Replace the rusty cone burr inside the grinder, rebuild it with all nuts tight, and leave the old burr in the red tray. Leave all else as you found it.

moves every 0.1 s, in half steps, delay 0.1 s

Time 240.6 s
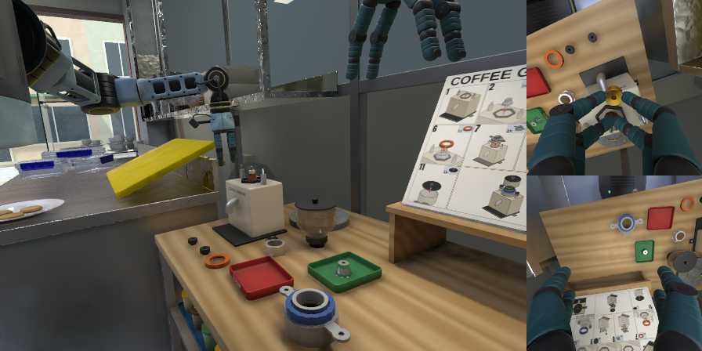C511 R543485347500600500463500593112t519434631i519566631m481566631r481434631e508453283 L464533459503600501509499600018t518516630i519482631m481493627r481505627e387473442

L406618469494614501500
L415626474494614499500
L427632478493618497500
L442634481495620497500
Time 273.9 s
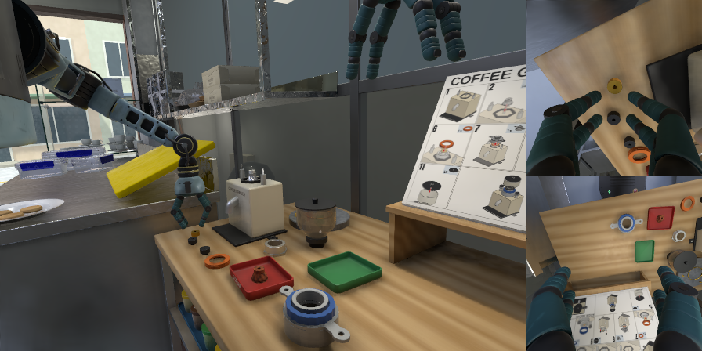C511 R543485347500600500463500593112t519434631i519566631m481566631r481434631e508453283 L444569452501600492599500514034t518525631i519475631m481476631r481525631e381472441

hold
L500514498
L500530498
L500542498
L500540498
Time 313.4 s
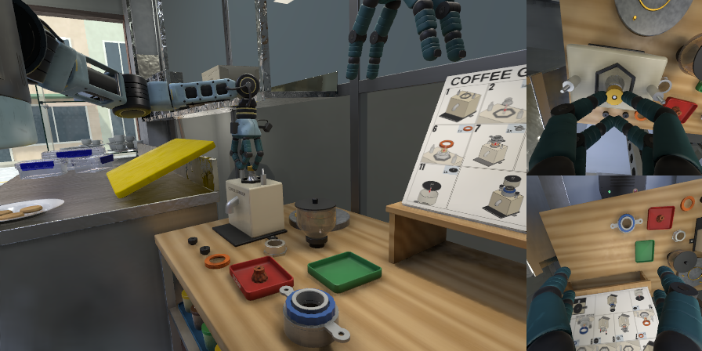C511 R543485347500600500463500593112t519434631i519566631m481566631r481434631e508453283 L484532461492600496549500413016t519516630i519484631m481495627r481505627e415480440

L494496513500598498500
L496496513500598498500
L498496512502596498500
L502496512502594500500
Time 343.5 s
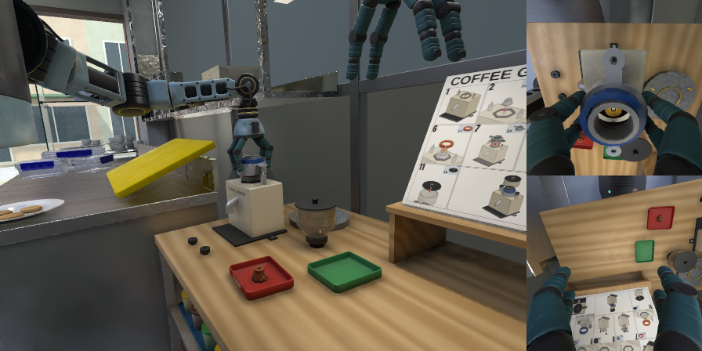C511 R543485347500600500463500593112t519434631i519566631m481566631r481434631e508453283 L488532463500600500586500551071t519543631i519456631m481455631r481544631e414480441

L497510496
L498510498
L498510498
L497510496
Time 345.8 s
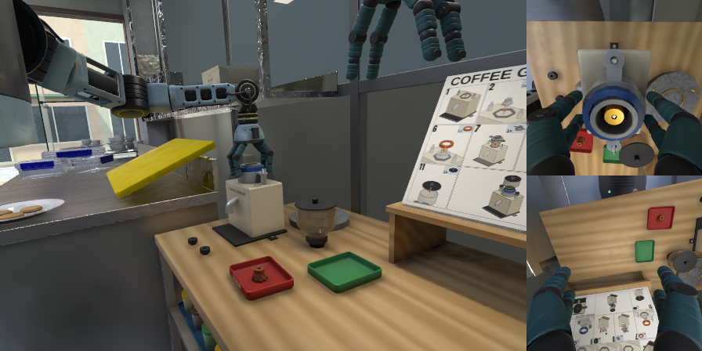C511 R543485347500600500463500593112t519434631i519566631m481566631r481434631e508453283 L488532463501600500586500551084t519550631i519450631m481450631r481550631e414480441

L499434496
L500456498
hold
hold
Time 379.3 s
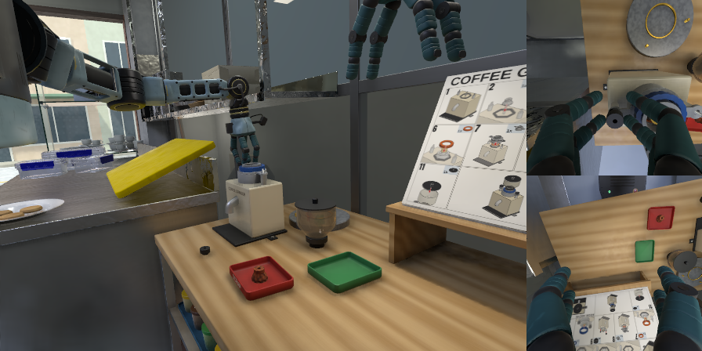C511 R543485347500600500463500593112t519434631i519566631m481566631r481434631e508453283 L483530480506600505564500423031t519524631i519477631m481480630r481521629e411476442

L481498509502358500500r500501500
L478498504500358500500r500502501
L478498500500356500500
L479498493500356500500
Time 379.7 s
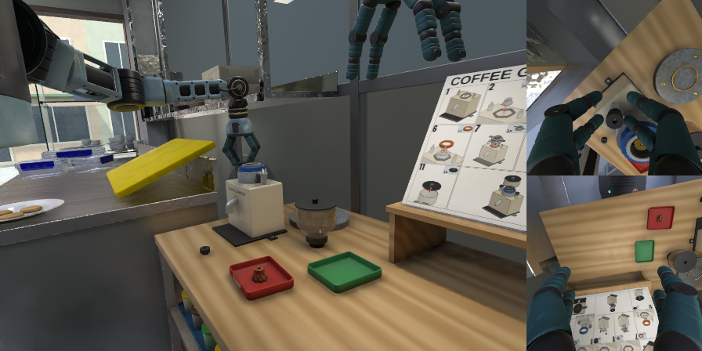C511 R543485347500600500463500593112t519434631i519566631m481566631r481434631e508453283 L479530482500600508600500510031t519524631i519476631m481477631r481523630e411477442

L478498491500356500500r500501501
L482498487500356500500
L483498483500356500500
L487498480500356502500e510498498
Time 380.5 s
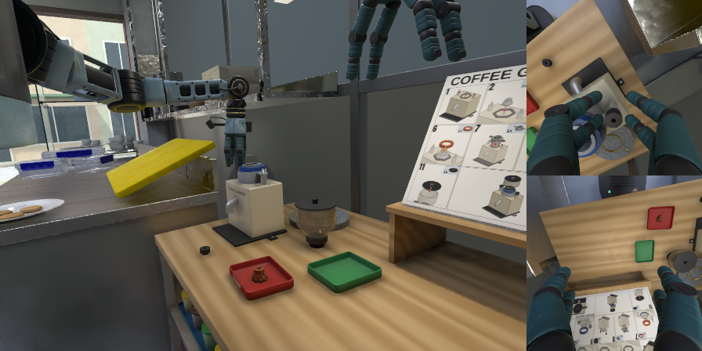C511 R543485347500600500463500593112t519434631i519566631m481566631r481434631e508453283 L476530476492600498473499596031t519524631i519476631m481477631r481524631e411477442

L507498479498364500500
L506498485500406500500
L503498491500452500500
hold
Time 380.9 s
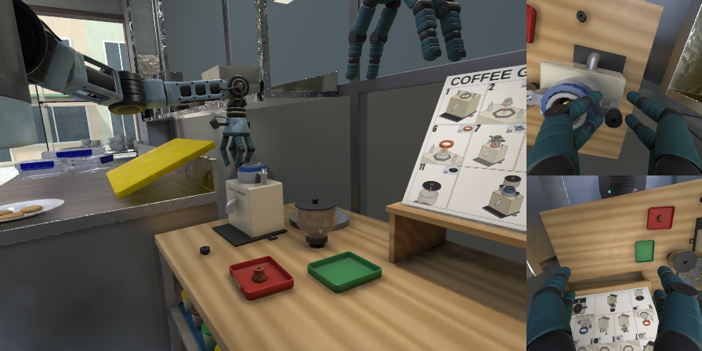C511 R543485347500600500463500593112t519434631i519566631m481566631r481434631e508453283 L477530474494600494428500569031t519524631i519476631m481477631r481524631e412478442

hold
hold
L499498496500502498500t500496500i500505500m500504500r500495500
L497498496500504500500
L497498496500510500500t500496500i500505500r500495500
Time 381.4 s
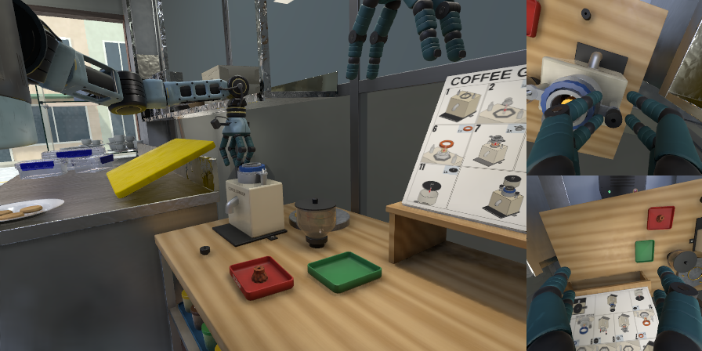C511 R543485347500600500463500593112t519434631i519566631m481566631r481434631e508453283 L477530474494600494428500570026t519521631i519479631m481479631r481521631e412478442

L496498499500516500500t500496500i500504500m500504500r500496500
L496498501502534500500t500497499i500505498m500505499r500495498
L492498503502556500500t500493497i500513495m500513496r500486495
L491498510502588500500t500488495i500520491m500521491r500478490
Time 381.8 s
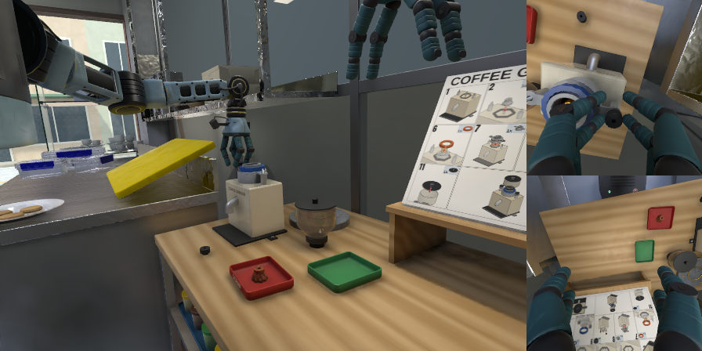C511 R543485347500600500463500593112t519434631i519566631m481566631r481434631e508453283 L477530474494600495438500579018t519518630i519484630m481480631r481519631e411478442

L492498513500614500500t500488495i500519491m500523490r500477490
L495496517500632500500t500493497i500512494m500522490
L499496518500638500500t500499500i500502499m500518493r500482493
L503496518502640500500t500505502i500493503m500508497r500492497
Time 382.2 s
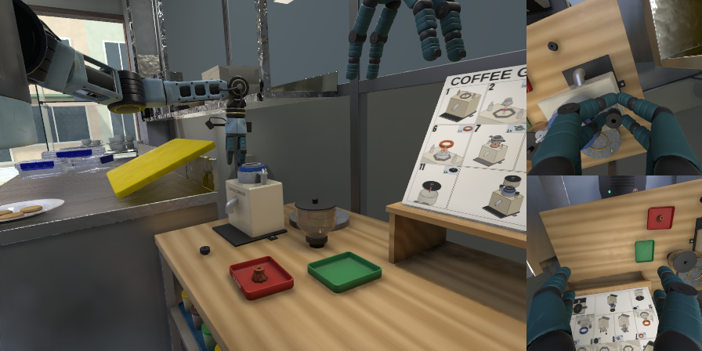C511 R543485347500600500463500593112t519434631i519566631m481566631r481434631e508453283 L476531477492600500502500600000t519509627i519497625m481482630r481517630e411477442

L507496515502640500500t500509503i500487505m500502499r500498499
L510496513502640500500
L514498510502642500500t500501500i500499500m500511496r500490496
L517498505502642500500t500491496i500513494m500519492r500481492
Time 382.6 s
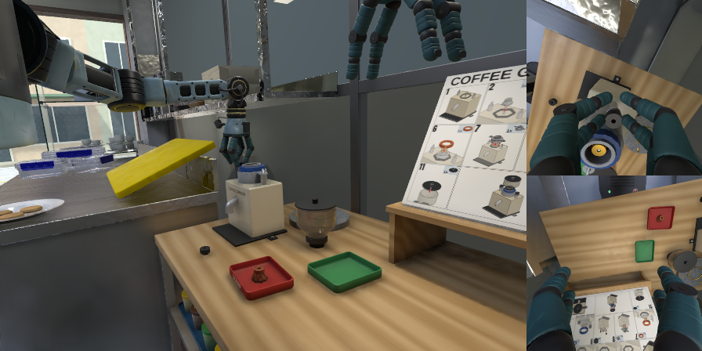C511 R543485347500600500463500593112t519434631i519566631m481566631r481434631e508453283 L477530481495600506576500565014t519517630i519487629m481481630r481518630e411476442

L519498503502642500500t500488496i500517492m500522491r500478491
L520496497502640500500r500478491
L519496495500640500500t500496499i500506497m500521491
L516496489500640500500t500502501i500498501m500513495r500487495
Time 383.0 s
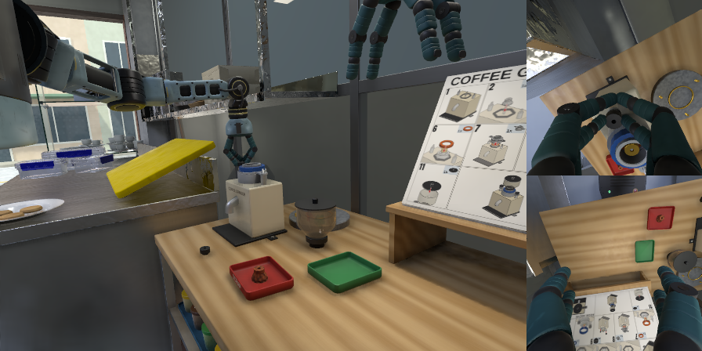C511 R544485347500600500463500593112t519434631i519566631m481566631r481434631e508453283 L481531481502600508597500474000t519509627i519497625m481482630r481517630e411476442

L516496485500640500500t500508504i500486506m500501501r500500501
L511496482500640498500
L509498480500632498500i500489505m500502501
L504498485500594498500m500503501
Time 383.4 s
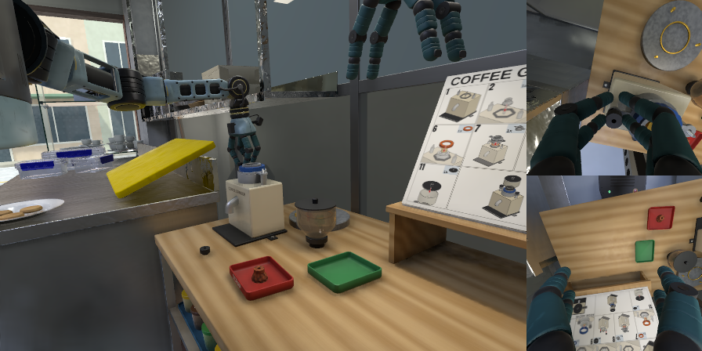C511 R543485347500600500463500593112t519434631i519566631m481566631r481434631e508453283 L484530479507600504545500411015t519516631i519485630m481481631r481519632e411476442

L503498491500548500500r500497500
Lm500504500
Lr500496499
Lm500504499r500495499
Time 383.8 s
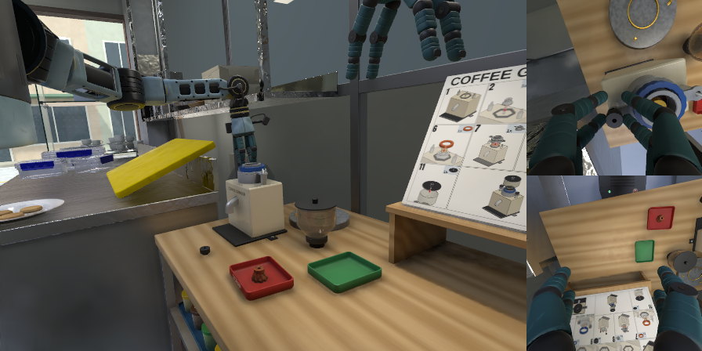C511 R543485347500600500463500593112t519434631i519566631m481566631r481434631e508453283 L485530478508600502525500403017t519517631i519484631m481482632r481519632e411476442

L498500498500496500500t500506500i500494500m500498499r500501499
L496500501500478500500t500507500i500493500m500496498r500503499
L495500505502450500500m500495498r500504499
L491498510502414500500m500496499
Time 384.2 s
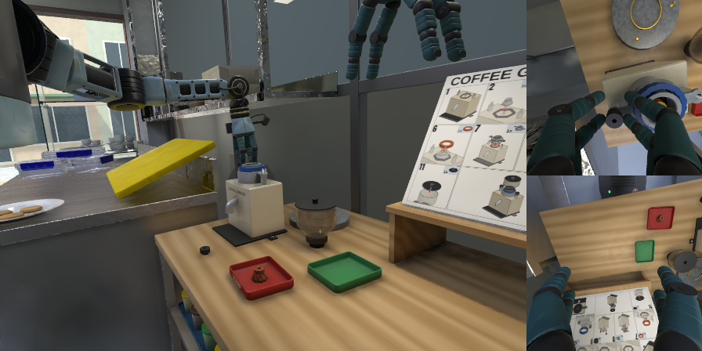C511 R543485347500600500463500593112t519434631i519566631m481566631r481434631e508453283 L484531479508600503537500407028t519523631i519478631m481479631r481521631e411476442

L487496510500384500500
L483496509500366498500
L481498507500358500500
L478498504500356500500
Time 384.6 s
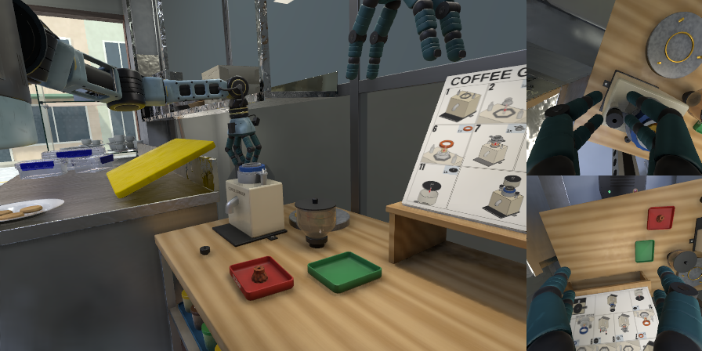C511 R543485347500600500463500593112t519434631i519566631m481566631r481434631e508453283 L482530481504600507590500457031t519524631i519477631m481477631r481523631e411476442

L478498500500356500500
L479498495500358500500
L478498491500358500500
L480498487500358502500
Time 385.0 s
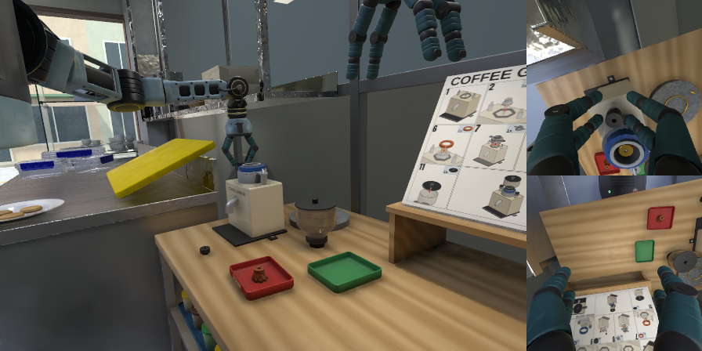C511 R543485347500600500463500593112t519434631i519566631m481566631r481434631e508453283 L478530481496600507586499551031t519524631i519477631m481477631r481523631e411477442

L483498483500356502500
L487498480500356500500e508500499
L490498477500356500500e508500499
L494498477500358500500e508500499
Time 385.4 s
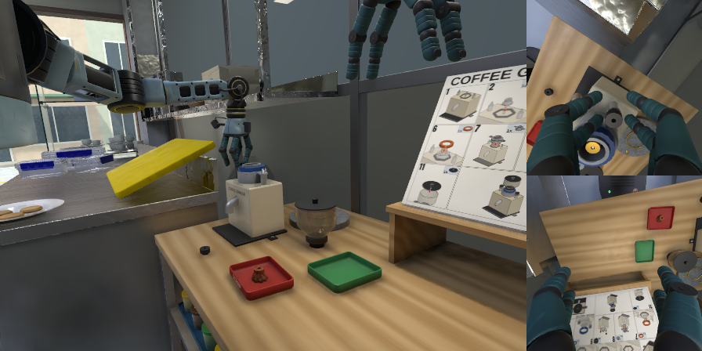C511 R543485347500600500463500593112t519434631i519566631m481566631r481434631e508453283 L476530478492600502516499599031t519524631i519477631m481477631r481523631e411477442

L498498476498358500500
L504498477498358500500
L507498479498364500500
L506498485500404500500
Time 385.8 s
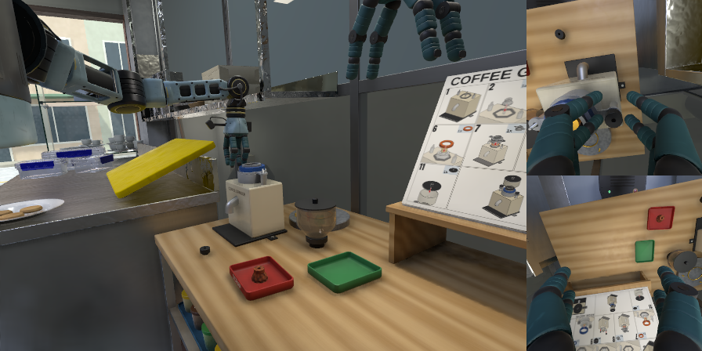C511 R543485347500600500463500593112t519434631i519566631m481566631r481434631e508453283 L477530474494600495437500578031t519524631i519477631m481477630r481523631e412478442

Lm500499501
hold
hold
L497498496500500500500
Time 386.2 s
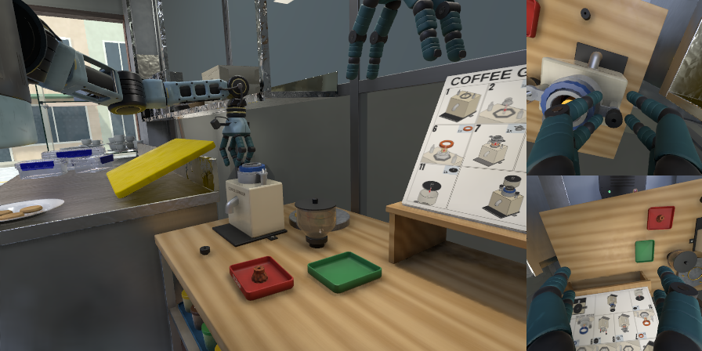C511 R543485347500600500463500593112t519434631i519566631m481566631r481434631e508453283 L477530474494600494428500570031t519524631i519477631m481476631r481523631e411478442

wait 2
L499498496500502500500t500495500i500505500m500506500r500495500
L500498498500504500500
L498498498500510500500t500495500i500505500m500506500
L496498499500516500500t500499500i500502500m500503499r500498500
L494498501500534500500t500496498i500508497m500510496r500491497
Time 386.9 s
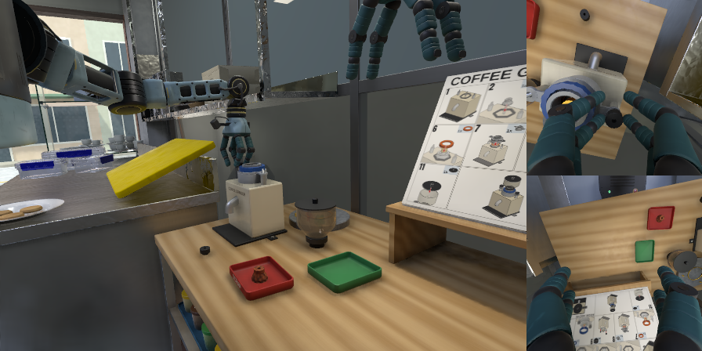C511 R543485347500600500463500593112t519434631i519566631m481566631r481434631e508453283 L477530474494600494432500573021t519519631i519482631m481480632r481520631e412478442

L495498505500554500500t500490496i500516493m500518492r500482493
L493498509502586500500t500486494i500522490m500524489r500476489
L492498513502614500500t500490496i500516492r500478490
L495496517502632500500i500508496
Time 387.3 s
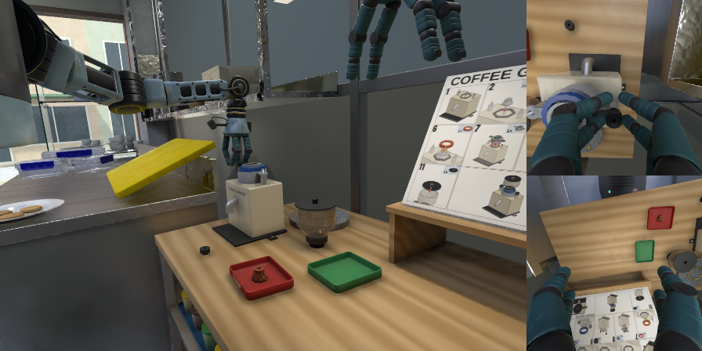C511 R543485347500600500463500593112t519434631i519566631m481566631r481434631e508453283 L476531475492600497462500593000t519509627i519496625m481482630r481517630e412478442

L499496518500638500500t500499500i500501500m500519493r500483493
L503496518500640500500t500506502i500492503m500509497r500493497
L507496517500640500500t500510503i500487505m500503499r500499499
L511496514502640500500t500507504i500488506m500502501r500499501
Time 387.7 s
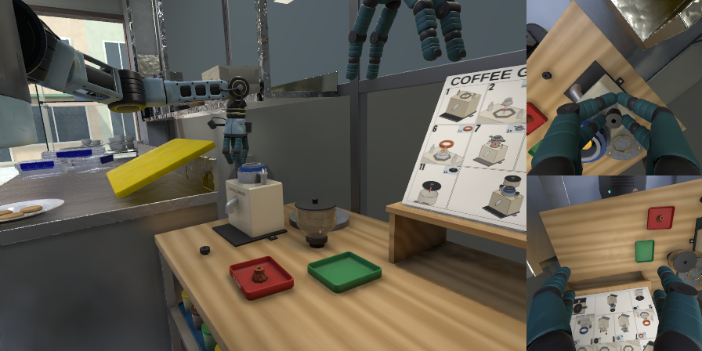C511 R544485347500600500463500593112t519434631i519566631m481566631r481434631e508453283 L476531479492600503543500590001t519511628i519494626m481481631r481518630e412477442

L514498510502640500500i500492504
L517498505502640500500i500496502m500504500
L519498503500640500500
L518498499500640500500r500497500
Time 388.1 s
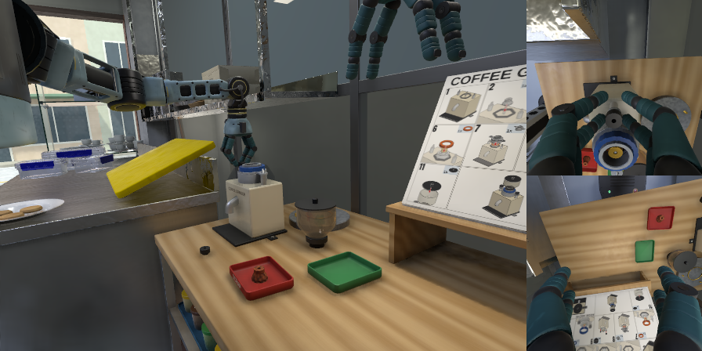C511 R543485347500600500463500593112t519434631i519566631m481566631r481434631e508453283 L479530481498600508599500517017t519517631i519484631m481481632r481519632e412476442

L519498495500640498500m500505499
L517498491502640498500r500496500
L516498487502640498500m500505498r500496499
L514500484502640500500m500506498
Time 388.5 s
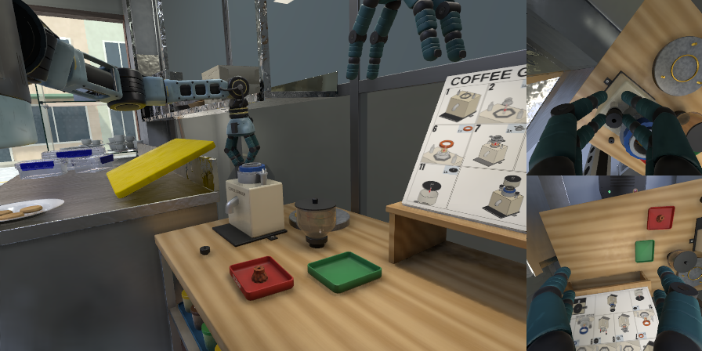C511 R543485347500600500463500593112t519434631i519566631m481566631r481434631e508453283 L483530481505600507578500437017t519517631i519483631m481482632r481519632e411476442

L511500480500632500500r500495498
L506498485500592500500
Lm500506498r500494498
L499498496500514500500
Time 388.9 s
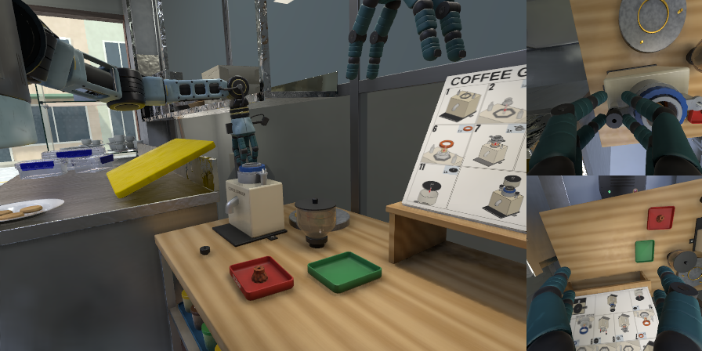C511 R543485347500600500463500593112t519434631i519566631m481566631r481434631e508453283 L484531478508600503529500404017t519517631i519483631m481482632r481519632e411476442

hold
Lr500493498
L498498498500496498500t500506500i500494500m500501498r500499498
L498498500500478498500t500507500i500493500m500499498r500501498
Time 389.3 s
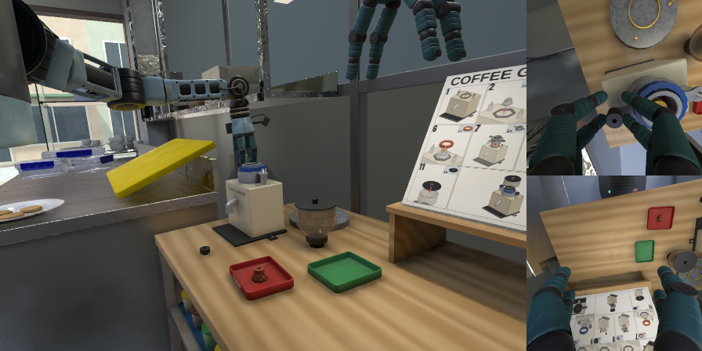C511 R543485347500600500463500593112t519434631i519566631m481566631r481434631e508453283 L485531478508600502527500404017t519517631i519483631m481482631r481519632e411476442

L495498505500450500500m500498498r500502498
L491498508500414500500m500497499
L487498510500384500500m500496500r500502499
L484498511500366500500m500496501r500502501
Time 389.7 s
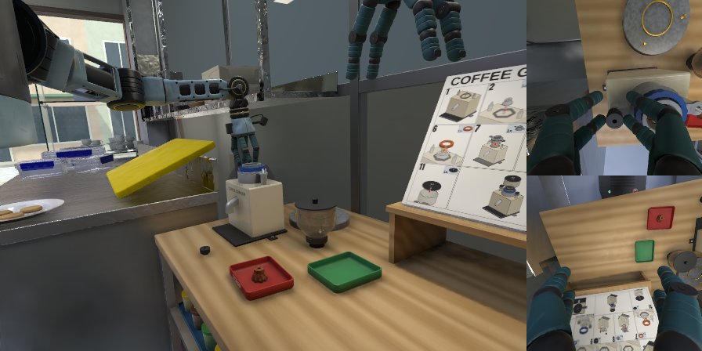C511 R543485347500600500463500593112t519434631i519566631m481566631r481434631e508453283 L484531480507600504558500418031t519524631i519477631m481480630r481521630e411476442

L481498509500360500500r500502501
L480498503500358500500r500502501
L478498500500358502500
L479498493500358502500
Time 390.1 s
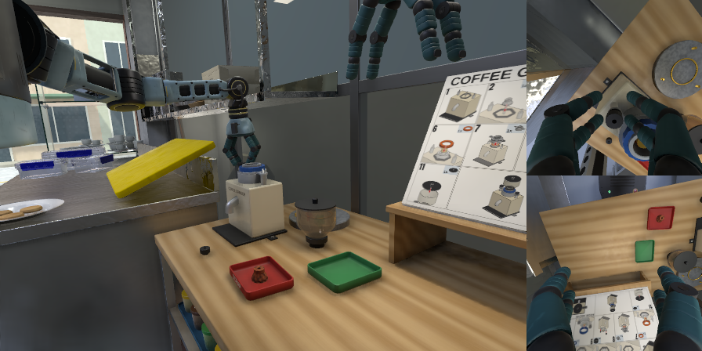C511 R543485347500600500463500593112t519434631i519566631m481566631r481434631e508453283 L480531482501600508600499500031t519524631i519476631m481477631r481523631e411476442

L478498489500358502500
L480498487500358500500
L483498483500358500500
L487498480500356500500
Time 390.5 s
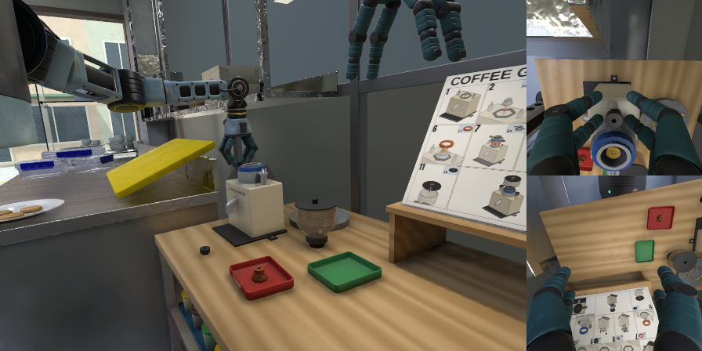C511 R543485347500600500463500593112t519434631i519566631m481566631r481434631e508453283 L477531480494600505565500576031t519524631i519476631m481477631r481523631e411477442

L490498477500356500500
L494498477500358500500
L498498476500358500500e506500499
L502498477498358500500
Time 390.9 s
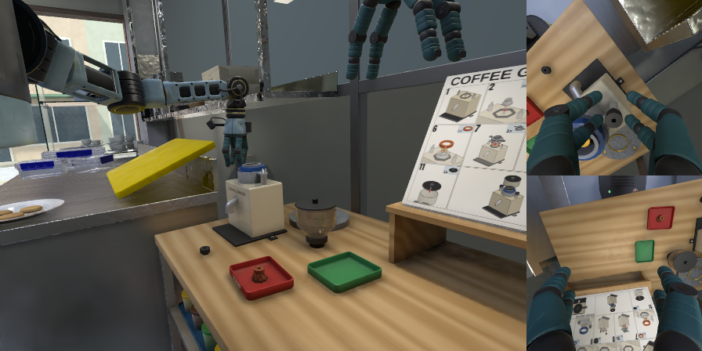C511 R543485347500600500463500593112t519434631i519566631m481566631r481434631e508453283 L476531476492600499484499599031t519524631i519476631m481477631r481523631e411478442

L507498479498366500500
L506498485498406500500
L503498491500452500500m500499501
L499498496500484500500
